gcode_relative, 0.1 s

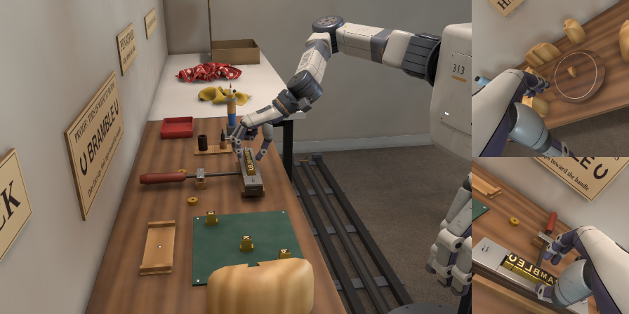R 509 -310 82, 26 4 -96, 95 -20 25, 36, tips 15 21 125, 24 72 125, 7 72 125, -10 40 66, -21 39 59. L 490 400 271, 0 0 -100, -100 0 0, 96, tips 15 12 123, 21 -106 124, 4 -106 125, -13 -107 122, -28 -104 102. Base. Camera 818 654 539, -25 -87 -42, -96 29 -3

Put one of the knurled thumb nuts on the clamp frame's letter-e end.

T1 G91 G1 X15.9 Y6.8 Z2.2 A-0.1 B1.0 C0.0 S35.5
